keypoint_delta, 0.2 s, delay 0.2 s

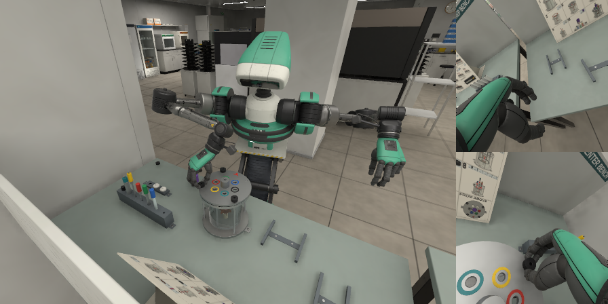R -106 501 615, -1 100 -1, -90 -1 -43, 15, tips 11 31 124, 24 60 125, 5 61 125, -10 43 56, -22 42 51. L 502 440 569, -1 100 0, 29 0 96, 46, tips 15 -16 124, 24 -77 125, 6 -77 125, -10 -40 66, -22 -39 60. Base. Camera 703, 0 51 86, 100 1 0

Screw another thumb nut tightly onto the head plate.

R499500501486500493512501507t509531487i497485494m500484493r500500500l501499501 L500500501498499495501499503t500500500i500500500r500500500l500500500 B500500500
